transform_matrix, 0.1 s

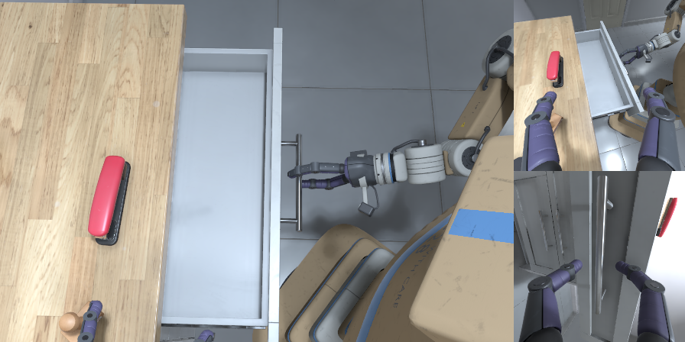R 337 -86 797, 72 60 -34, 27 20 94, 50, tips 0 -34 146, 0 32 147. L 330 269 1082, 30 -70 -65, -91 -42 3, 126, tips 0 75 146, 0 -74 147. Camera 212 184 1718, 21 -24 -95, -78 -63 -1
right matrix: -0.634 0.272 0.724 0.337 0.773 0.201 0.602 -0.086 0.018 0.941 -0.338 0.797; gripper: 0.050; thumb: 0.000 -0.034 0.146; index: 0.000 0.032 0.147
left matrix: 0.299 -0.905 0.301 0.330 -0.579 -0.423 -0.697 0.269 0.759 0.035 -0.650 1.082; gripper: 0.126; thumb: 0.000 0.075 0.146; index: 0.000 -0.074 0.147

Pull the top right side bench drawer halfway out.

right matrix: -0.634 0.272 0.724 0.326 0.773 0.201 0.602 -0.112 0.018 0.941 -0.338 0.805; gripper: 0.055; thumb: 0.000 -0.036 0.146; index: 0.000 0.036 0.147
left matrix: 0.299 -0.905 0.302 0.329 -0.579 -0.423 -0.697 0.269 0.759 0.033 -0.651 1.082
